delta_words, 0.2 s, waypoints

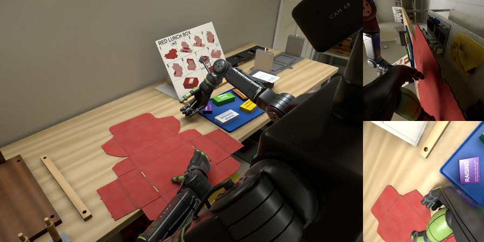R -9 599 956, -83 31 -48, 7 89 45, 60, tips 15 9 125, 21 84 126, 4 84 125, -12 85 122, -27 84 111. L 4 666 649, -54 60 60, -72 4 -69, 96, tips 15 12 123, 21 -98 126, 4 -106 125, -13 -107 122, -28 -104 102. Base. Camera 1482, -1 58 82, 100 3 0

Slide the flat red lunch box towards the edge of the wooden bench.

R right 1 up 16 open 31t500480499i500517500m500521500r500521500l499520492 L left 2 up 16 near 1 tipnear 1 cw 1 tipleft 1t500500500i505499500r500500500 B500500499
